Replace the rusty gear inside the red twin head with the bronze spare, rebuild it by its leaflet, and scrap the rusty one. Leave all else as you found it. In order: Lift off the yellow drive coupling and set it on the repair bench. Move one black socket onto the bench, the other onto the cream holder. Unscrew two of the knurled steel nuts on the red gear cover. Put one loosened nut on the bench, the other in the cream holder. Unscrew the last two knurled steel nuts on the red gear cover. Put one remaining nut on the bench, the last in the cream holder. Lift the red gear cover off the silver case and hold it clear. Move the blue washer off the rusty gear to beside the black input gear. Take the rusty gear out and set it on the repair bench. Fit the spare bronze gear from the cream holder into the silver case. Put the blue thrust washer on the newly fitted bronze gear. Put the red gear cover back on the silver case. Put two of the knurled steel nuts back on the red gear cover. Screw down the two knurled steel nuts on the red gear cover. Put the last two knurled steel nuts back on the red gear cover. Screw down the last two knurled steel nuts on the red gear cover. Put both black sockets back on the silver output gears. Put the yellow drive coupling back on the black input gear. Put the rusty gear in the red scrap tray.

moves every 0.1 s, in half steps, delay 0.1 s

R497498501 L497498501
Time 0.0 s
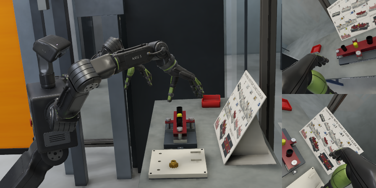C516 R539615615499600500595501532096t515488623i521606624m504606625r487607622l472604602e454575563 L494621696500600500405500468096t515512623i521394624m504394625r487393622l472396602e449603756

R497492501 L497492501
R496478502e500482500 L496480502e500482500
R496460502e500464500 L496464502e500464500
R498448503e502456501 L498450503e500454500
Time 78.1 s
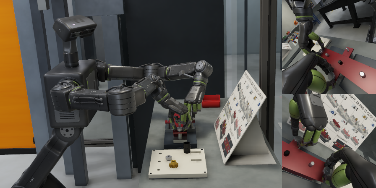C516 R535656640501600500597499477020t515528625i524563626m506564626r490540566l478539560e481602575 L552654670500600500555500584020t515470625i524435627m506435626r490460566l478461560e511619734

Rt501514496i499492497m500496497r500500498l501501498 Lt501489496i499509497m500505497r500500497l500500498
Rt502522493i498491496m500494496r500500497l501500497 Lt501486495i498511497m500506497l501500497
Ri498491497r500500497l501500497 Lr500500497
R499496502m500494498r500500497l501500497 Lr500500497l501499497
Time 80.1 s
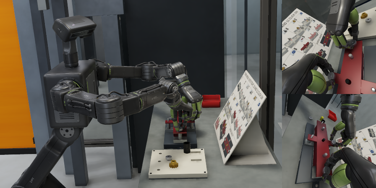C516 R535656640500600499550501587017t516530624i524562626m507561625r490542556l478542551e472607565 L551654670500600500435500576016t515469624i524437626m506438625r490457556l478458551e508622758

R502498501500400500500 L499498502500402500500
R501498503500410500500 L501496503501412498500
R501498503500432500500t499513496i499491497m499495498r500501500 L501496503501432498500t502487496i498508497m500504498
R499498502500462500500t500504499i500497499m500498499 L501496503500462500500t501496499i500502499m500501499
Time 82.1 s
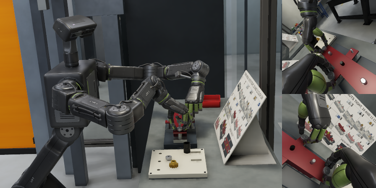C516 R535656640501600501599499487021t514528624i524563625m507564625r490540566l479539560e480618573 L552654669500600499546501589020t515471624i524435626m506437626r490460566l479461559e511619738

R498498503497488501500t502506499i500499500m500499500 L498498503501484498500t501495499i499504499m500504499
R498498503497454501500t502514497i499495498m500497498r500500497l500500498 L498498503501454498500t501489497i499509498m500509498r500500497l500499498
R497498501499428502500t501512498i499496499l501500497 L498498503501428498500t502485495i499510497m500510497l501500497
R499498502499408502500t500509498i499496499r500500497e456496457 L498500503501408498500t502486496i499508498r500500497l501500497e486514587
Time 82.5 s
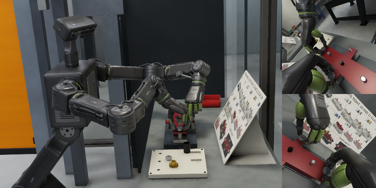C516 R535656640500600500600500501018t515529624i523563625m506562624r490540565l479539558e477618570 L552654670500600500533500594017t515469624i524436625m506438625r490460564l479460558e511621745

R499498502498404499500t500511497i499494498m499496498r500500497l501501497e462484463 L498498503498404499500t502484494i499509497m500509496r500500497l501499498
R500496500501408498500t500513496i499492497m499495498r500500497 L498498503497408498500t502482493i498509497m500509496r500500497l500500498
R500498500500412500500t500514495i499491497m500494497r500500497l500500498 L498498503498412499500r500500497l500500498
R500498500500414500500t500516495i499490497m500493497r500500497l500500498 L496498502498414499500t503483494r500500497l500500498e495494518
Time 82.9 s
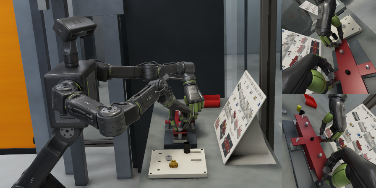C516 R535656640500600499581501559017t516530624i523563625m506562624r490540561l479540555e471616565 L552654670500600501473500596016t515468624i524437625m506438625r490460561l479460555e508621756

R502498501500414500500t500516495i499489497l500500498 L496498502498414499500i499510497m499510496l500499498
R499498502500410500500t499516495r500501497l500501498 L496498502498408499500r500499498l500499498
R499498502500400500500m500494498l500501498 L497496501500398500500
R499498502499404502500 L500496500500404500500
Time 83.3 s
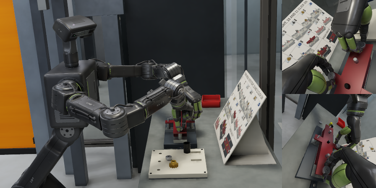C516 R536656640501600499527501596016t516531624i525563625m506561624r490540558l479540553e475618568 L551654670500600500419500558016t515468623i524436625m506438625r490460558l478459553e508620757

R499498502499420502500r500501499 L500496500501422498500t502484495m500509497r500499499l500499499
R499498502500448500500t500507498i499495499m500497499 L499496502501448498500t501491498i499504499m500504499
R499498502500476500500t501500500i500501500m499500500r500500501l500500501 L499496502500476500500t500499500i500499500m500499500r500500501l500500501
R497498501499510502500t500497500i500502500m500502500r500499501 L499496502500510500500t500501500i500497500m500497500r500501501l500501501
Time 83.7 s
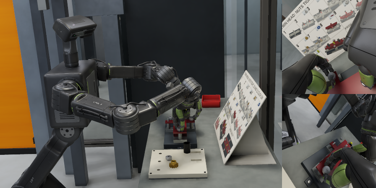C516 R536656641501600500470500596016t515531624i525563625m506561624r490541557l478541551e484620579 L551654670501600500400501504016t515470624i524437625m506439625r490458557l478458551e511619746

R497498501499542502500t500497500i500503500m500503500e478496471 L499498502500542500500t500502500i500495500m500496500
R497498501500570500500 L499500502502572501500i500497500
R497496501500592500500 L497498501502594501500t500500499
R494498501500598500500t500499500m500502500r500500502l500500502 L496498502499600502500e488498547
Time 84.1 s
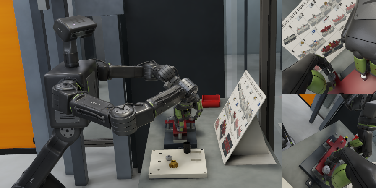C516 R536656640501600500498501600023t515528624i525567626m506564624r490540558l478541552e480619573 L552654670500600501405500531023t515473624i524433625m506435625r490459558l478459553e510620752

R496496502503594499500i499501500m500503501 L498498503499594502500m500498500r500500502l500500502
R496496502503586499500t500499501r500501505l501499505 L501498503497588501500t500501501m500497500l501502503
R496498502502584501500t500499501r500500504e489500491 L500500500497586501500t500502501i499499500r499499504l501502503
R499498502500586500500l501499504e506528509 L500498500499586502500r500500504l501502503
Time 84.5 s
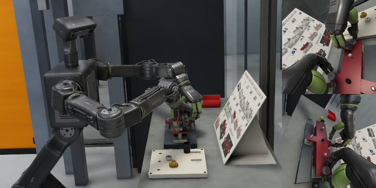C516 R535656640500600499563500578026t515527624i524568626m506567625r490541560l478540555e471616565 L552654670500600501448499586024t515473624i524433625m506433625r491459560l478460554e508620758

R499498502500592500500r499500502l500500502e519546522 L499498502500590500500t500501500l500500502
R497498501500598500500r499500502l500500502 L499498502500598500500r500500502l500500502
R496498502500594500500t500506500i500494500m500495500r500500503 L499498502500594500500t500495500i500504500m500505500r500500503l500499503
R498498503500580500500 L498496499500580500500t500495500
